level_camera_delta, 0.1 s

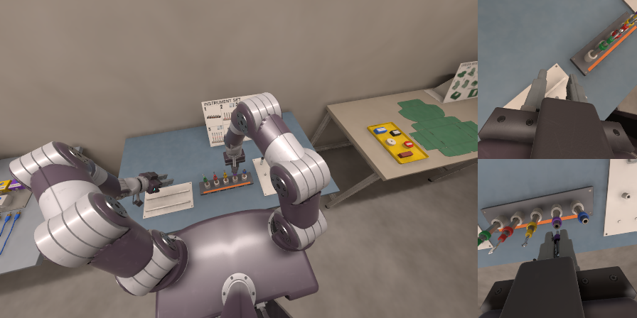R -20 719 412, 1 100 0, 97 -1 23, 11. L -349 711 341, 41 74 54, 80 -1 -60, 34. Base. Camera 890, 0 84 54, 100 0 0

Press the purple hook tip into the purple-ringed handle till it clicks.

R498505500500500501489 L501500500500500500500 B500500500
